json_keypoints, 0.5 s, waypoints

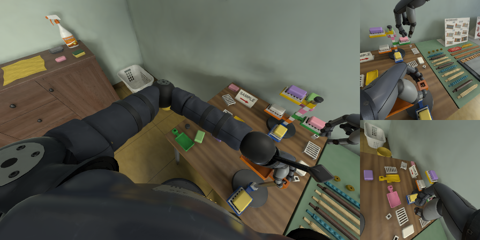R 430 -401 1100, 1 0 -100, 97 26 1, 10, tips 15 34 124, 24 59 125, 6 59 126, -10 40 66, -22 39 59. L 262 -279 1037, -43 -44 -79, -79 60 10, 21, tips 15 -28 124, 24 -64 126, 6 -64 125, -10 -43 56, -22 -42 51. Base. Head 18 57. Camera 117 21 1468, 51 17 -84, 31 -95 0
{"right": {"points": [428.9, -401.2, 1219.5, 415.1, -405.2, 1099.4, 444.0, -397.5, 1099.6], "thumb": [14.7, 34.4, 124.4], "index": [24.1, 59.3, 125.3], "middle": [6.0, 59.3, 125.7], "ring": [-10.1, 40.4, 66.0], "little": [-21.7, 39.3, 59.2]}, "left": {"points": [313.5, -226.5, 1132.0, 245.8, -267.0, 1039.3, 278.3, -291.5, 1035.2], "thumb": [15.4, -28.0, 124.0], "index": [23.8, -63.8, 125.8], "middle": [6.2, -63.9, 125.2], "ring": [-10.0, -43.2, 55.9], "little": [-21.9, -41.9, 50.6]}, "base": [0.0, 0.0, 0.000], "head": [0.314, 1.001]}

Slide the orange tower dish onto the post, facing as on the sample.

{"right": {"points": [429.6, -400.1, 1219.9, 415.8, -404.1, 1099.9, 444.7, -396.4, 1100.0], "thumb": [14.8, 34.4, 124.4], "index": [24.1, 59.4, 125.3], "middle": [5.9, 58.5, 124.8], "ring": [-10.1, 40.4, 66.2], "little": [-20.9, 39.1, 58.9]}, "left": {"points": [315.5, -227.8, 1041.6, 252.1, -271.4, 948.6, 272.0, -287.1, 945.9], "thumb": [18.6, -57.0, 113.6], "index": [21.8, -48.3, 120.8], "middle": [5.3, -51.5, 119.7], "ring": [-10.1, -43.0, 55.8], "little": [-21.2, -41.1, 51.1]}}
